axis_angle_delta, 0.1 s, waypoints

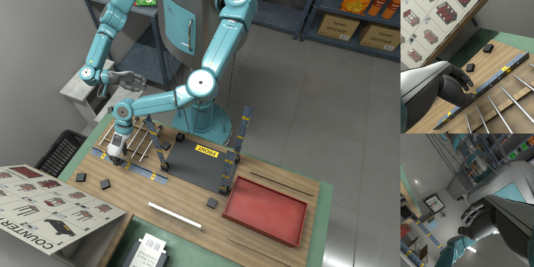R 391 51 1021, -11 99 8, -98 -10 -15, 16, tips 16 31 124, 24 62 125, 7 62 125. L 617 197 909, 0 0 -100, -92 -40 0, 16, tips 15 -31 124, 24 -62 125, 6 -62 125. Base. Camera 668 713 1785, -34 -37 -86, -73 69 -1

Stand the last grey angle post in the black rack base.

right position: 0.0 0.1 0.0; rotation: 0.77 0.42 0.48 0.3; gripper: 1.7; thumb: 0.1 0.0 0.0; index: 0.0 -0.1 0.0; middle: 0.1 0.1 0.0
left position: 0.0 0.0 -1.7; rotation: -0.61 -0.46 0.65 0.5; gripper: 1.7; thumb: 0.0 0.0 0.0; index: 0.0 0.0 0.0; middle: 0.0 -0.1 -0.1
base: 0.0 0.1 0.0
